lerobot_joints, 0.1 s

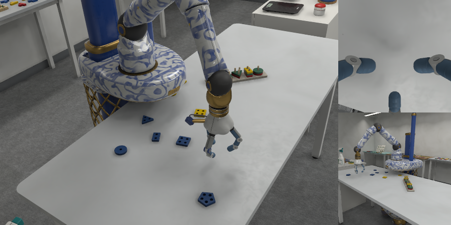R joints -2 47 -11 98 14 37 -119, 540 -56 61, -1 0 -100, -21 98 0, 56, tips 0 -36 137, 31 18 137, -31 18 137. Torso joints 537. Base. Camera 1133 -716 833, -64 51 -57, 66 75 -7
{"j1.pos": -1.8, "j2.pos": 46.7, "j3.pos": -11.3, "j4.pos": 98.4, "j5.pos": 13.9, "j6.pos": 36.8, "j7.pos": -119.5, "grip.pos": 39, "thumb_x.pos": 0.0, "thumb_y.pos": -35.8, "thumb_z.pos": 137.2, "index_x.pos": 31.0, "index_y.pos": 17.9, "index_z.pos": 137.0, "middle_x.pos": -30.8, "middle_y.pos": 18.0, "middle_z.pos": 137.4, "t1.pos": 537.3, "forward.pos": 0.0, "left.pos": 0.0, "turn_left.pos": 0.0}

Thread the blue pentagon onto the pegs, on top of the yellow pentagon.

{"j1.pos": 4.2, "j2.pos": 50.5, "j3.pos": -10.6, "j4.pos": 89.9, "j5.pos": 12.5, "j6.pos": 40.7, "j7.pos": -123.6, "grip.pos": 39, "thumb_x.pos": 0.0, "thumb_y.pos": -35.5, "thumb_z.pos": 136.8, "index_x.pos": 31.4, "index_y.pos": 17.9, "index_z.pos": 137.1, "middle_x.pos": -30.8, "middle_y.pos": 18.0, "middle_z.pos": 137.6, "t1.pos": 537.3, "forward.pos": -0.1, "left.pos": 0.0, "turn_left.pos": 0.0}
